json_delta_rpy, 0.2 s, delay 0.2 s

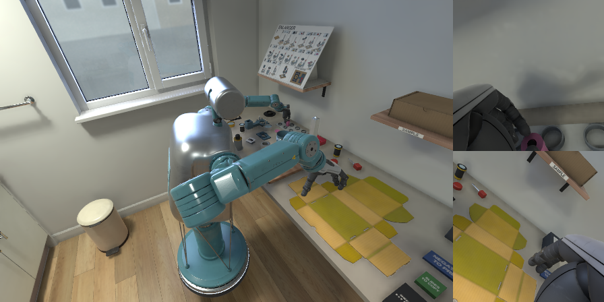R 382 -385 1042, 0 0 -100, 100 0 0, 96, tips 15 -12 123, 21 106 124, 4 106 125. L 726 473 808, 21 -21 -96, -71 -71 0, 8, tips 17 -30 106, 18 -61 107, 6 -44 73. Base. Camera 20 -790 1541, 15 81 -57, 97 -24 -9

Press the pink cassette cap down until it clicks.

{"left": {"position": {"x": -1.6, "y": 0.5, "z": -12.2}, "grip": 0.09}}
